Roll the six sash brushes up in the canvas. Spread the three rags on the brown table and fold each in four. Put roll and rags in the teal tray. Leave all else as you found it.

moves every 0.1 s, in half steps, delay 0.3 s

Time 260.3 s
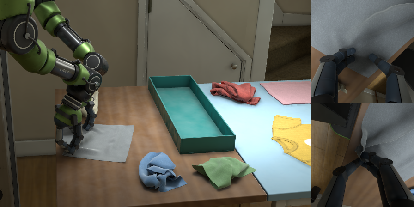C524 R435694592502600501576498565000t500498646i512505647m488501647e409587545 L437697636501600500420501440031t500525645i512476646m488476647e393590686

R487500485508486491500 L497504502498492501500i500499500
R487500485509488492500 L497504502498492501500
R487500485508488493500 L497504502498492501500m500499500
R488502484508488493500 L497504502498492501500
R488502484508488493500 L497504504498492501500
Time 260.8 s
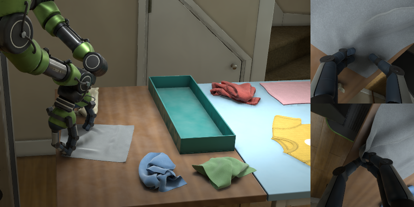C524 R432694589508599508568489573000t500498646i512505647m488501647e408584537 L437697636501600500423501436032t500525645i512476646m488475647e393590686

R488500484509488492500 L497504504500494500500m500500501
R490500487508490493500 L497504502500494500500
R492500491506492494500 Lm500500501
hold
Li500499501
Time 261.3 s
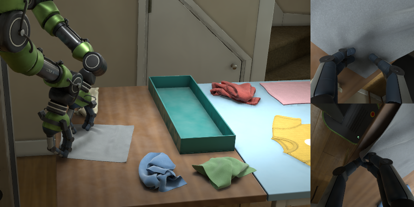C524 R430695585512598515560481577000t500498646i512505647m488501647e410581529 L437697636501600500427501432032t500525645i512476646m488475646e392590687

hold
Lm500501501
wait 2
R497500499
R493502499
R489502497
R485502497
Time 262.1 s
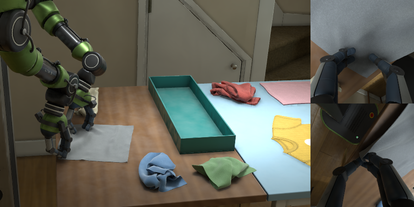C524 R429695585513598517559479578000t500498646i512505647m488501647e411580528 L437697636501600500428501431032t500525645i512476647m488475647e392590687

R482502496
R483502498
R486502499 Lm500502500
R490502499
R493500499 Li500498500
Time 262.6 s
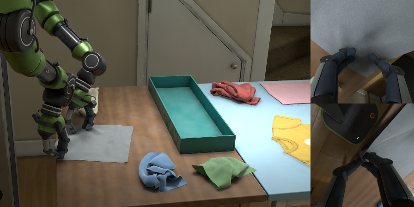C524 R427695584513598516559479578000t500498646i512505647m488501647e417580526 L437697636501600500427501431032t500525645i512476647m488475647e392590687

hold
hold
hold
R498500497498500501500t500519489 Lm500500501
R495500496t500510493i500492495m500494495 Li500498501
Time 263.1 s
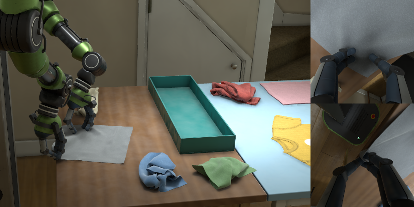C524 R425695584513598516559479578000t500498646i512505647m488501647e420580525 L437697636501600500428501431031t500525645i512476646m488477646e392590687

R494500494498500501500t500491498i500507498m500510499
R494500494498500501500t500479500i500517500m500519500
R496500493497500502500t500477501i500518500m500521501
R495500496t500483501i500514500m500515501
R495498496t500494500i500506500
R495496496499500503500 L497504504
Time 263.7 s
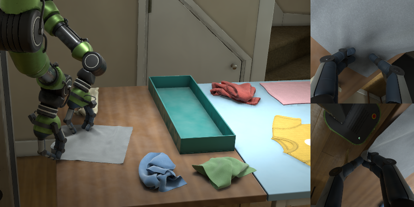C524 R424695583512598515559480578012t500485645i512515646m488513646e420580525 L437697636501600500428501431031t500525645i512476647m488477647e392590687

R498486497499502503500 L497498504
R503474498500506500500 L499490503
R516460500502516499500i500499500 L504478503500502500500m500499500
R530450504502524499500 L508466502502504499500i500501500
R542452509502534499500 L514462501503506498500
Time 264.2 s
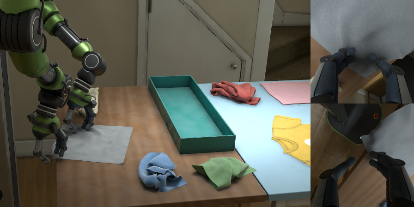C524 R424694581511598514560482578033t500475645i512525646m488524647e419579523 L437697636501600500428501431032t500525645i512475647m488477647e391590687

R551460513500538500500 L517464502503506498500i500501499
R554470513498540501500 L525468504501506497500
R556478514498540501500 L530472504501506497500
R557484516499540503500 L534476504
R558488513499540503500 L536480503502506499500
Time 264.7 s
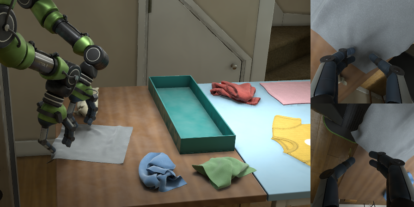C524 R432684583514598512575482563032t500475645i512524646m488524647e396578531 L439690636502600501425502434032t500525645i512476647m488476647e390590688

R555492512499540503500 L537482504502506499500
R554494513499540503500 L539484503502506499500
R552496514498540505500 L539486503502506499500
R550498515498540505500 L539490503502506499500
R549500514498540505500 L539494503500506500500
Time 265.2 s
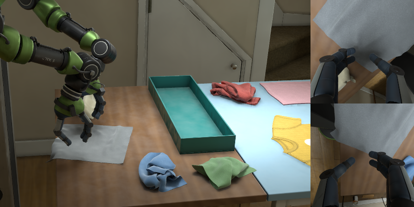C524 R444681586514599507592484537032t500475645i512524646m488524647e391582547 L447685637503600502422503437032t500525645i512476646m488476647e392590685

R547504515500540504500 L541496504500506500500
R547506515501538506500 L541498504500506500500
R545508514499538507500 L541498504500506500500
R545508514499540507500 L540500505500506500500
R542508513499540507500 L540502505501506502500
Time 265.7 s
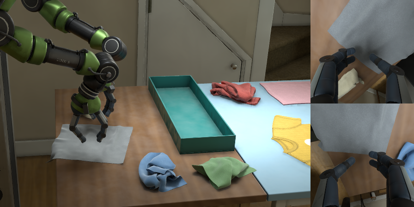C524 R455681589512599503599488507032t500475645i512524646m488524647e397586557 L456683638504600502420504441032t500525645i512476646m488476647e399591681

R539510512501540506500 L539506503499506503500
R537512513501538506500 L539510503499506503500
R536516514502538508500 L537512504498508501500
R535516513500538509500 L535514505498508501500
R526514510499532507500 L528514505499506503500
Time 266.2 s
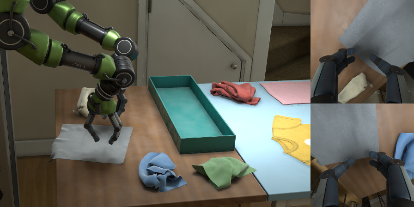C524 R465684592506600500597494476032t500475645i512524646m488524647e406589563 L466684639502600501417503445032t500525645i512476646m488476647e407591677

R518510508500524504500 L522512502499504503500
R509506504501514502500 L512506500
L503502501
hold
hold
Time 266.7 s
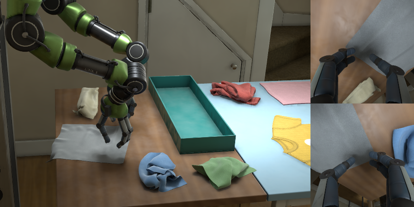C524 R472687594501600499588499453032t500475645i512524646m488524647e413591566 L473687640500600500414500449032t500525645i512476646m488476647e416591674

hold
hold
L498500501
hold
hold
